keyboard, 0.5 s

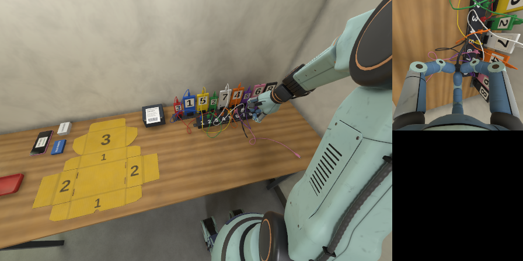R 269 521 470, -21 93 30, 21 -26 94, 10, tips 0 -14 132, 12 7 132, -10 6 132. Base. Camera 1509, 0 82 58, 100 0 0

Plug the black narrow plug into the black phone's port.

> d6 r29 w50 i17 q38 l19 x10
